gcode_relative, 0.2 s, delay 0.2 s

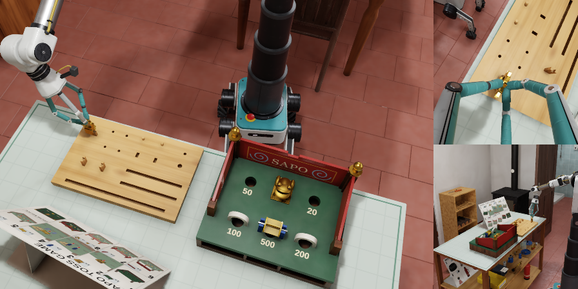R 491 -593 102, 10 39 -91, 97 -25 0, 3, tips 0 -11 199, 4 4 197, -5 4 197. Base. Camera 1247 -155 1241, -53 -2 -85, -7 100 2

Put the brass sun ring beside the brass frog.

G91 G1 X-0.1 Y-0.1 Z8.7 A0.0 B0.0 C0.0 S14.4
M100 (index) 1.2 -0.7 0.0
M100 (middle) -0.9 0.3 0.1
